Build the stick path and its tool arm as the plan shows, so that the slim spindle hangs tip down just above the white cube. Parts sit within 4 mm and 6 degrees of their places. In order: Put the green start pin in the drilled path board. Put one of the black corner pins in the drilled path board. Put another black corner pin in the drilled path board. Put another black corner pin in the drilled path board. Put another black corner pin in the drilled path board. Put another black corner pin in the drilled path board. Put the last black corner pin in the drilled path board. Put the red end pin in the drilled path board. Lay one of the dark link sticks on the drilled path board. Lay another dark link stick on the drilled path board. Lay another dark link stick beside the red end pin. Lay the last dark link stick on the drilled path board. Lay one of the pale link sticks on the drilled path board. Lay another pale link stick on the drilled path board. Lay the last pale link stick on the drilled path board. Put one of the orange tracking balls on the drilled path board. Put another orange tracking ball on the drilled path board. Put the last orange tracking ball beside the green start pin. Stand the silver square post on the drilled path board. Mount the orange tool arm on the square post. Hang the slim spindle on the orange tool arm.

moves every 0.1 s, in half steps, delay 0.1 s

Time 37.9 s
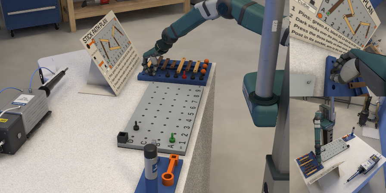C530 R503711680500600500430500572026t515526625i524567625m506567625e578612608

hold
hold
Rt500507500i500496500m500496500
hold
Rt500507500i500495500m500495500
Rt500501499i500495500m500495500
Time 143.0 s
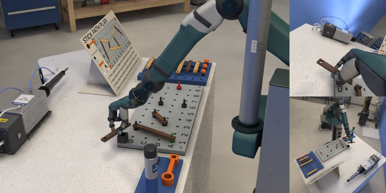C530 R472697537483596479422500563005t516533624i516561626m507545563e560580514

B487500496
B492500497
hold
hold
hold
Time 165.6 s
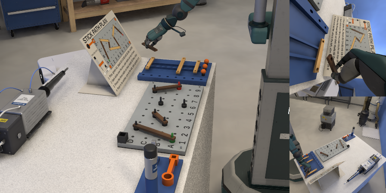C530 R502697730468582547417500444005t515532623i516561625m507545562e603589719

hold
B500500507
B500500518
B500500531
R500498500 B500500543
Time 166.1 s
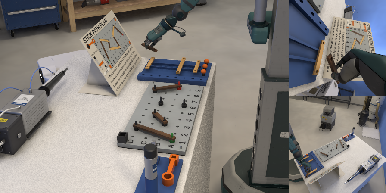C530 R502697725466582546419500441005t515532623i516561625m507545562e603589720

R500498497 B500500554
B500500564
R501500499 B500500571
B500500576
B500500578
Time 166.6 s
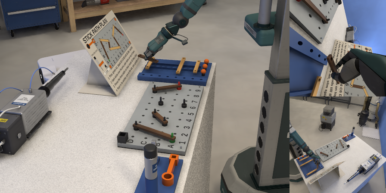C530 R501697687457582538434500425005t515532623i516561625m507545562e601589705

B500500580
B500500579
B500500576
B500500571
B500500564
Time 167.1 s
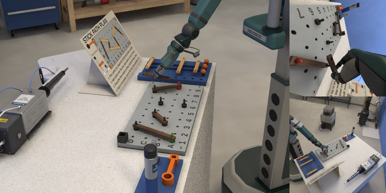C530 R511697643449582525455500411005t515532623i516561625m507545562e603589685

B500500554
B500500543
B500500531
R499500501 B500500519
hold
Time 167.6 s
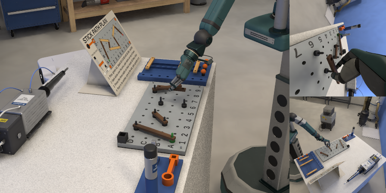C530 R525697613445582515473500404005t515532623i516561625m507545562e608589672

R500500503
R500498503
hold
hold
hold
R495506493
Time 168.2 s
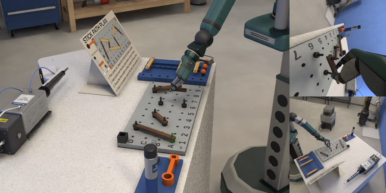C530 R525697613445582515473500404005t515532623i516561625m507545562e608589671

R494514486501498499500
R495518490
R498516496
R500512500
R501510499
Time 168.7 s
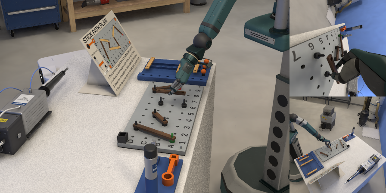C530 R524700611445582515474501403005t515532623i516561625m507545562e607593670

R500506500
R500504500
hold
hold
hold
